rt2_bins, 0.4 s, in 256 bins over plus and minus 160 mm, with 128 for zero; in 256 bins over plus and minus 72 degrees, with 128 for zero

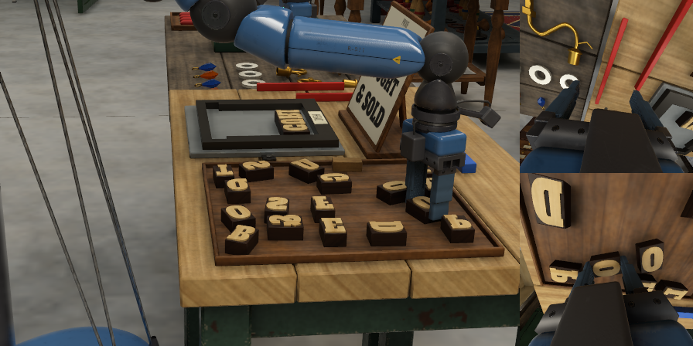R 576 -446 26, 0 0 -100, -21 98 0, 49. L 570 274 82, 0 0 -100, 0 -100 0, 94. Base. Camera 39 -1546 536, 23 90 -36, 97 -24 2

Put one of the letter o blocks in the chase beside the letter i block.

0 128 129 145 128 128 128 149 128 128 128 128 128 128 0 128 128 128
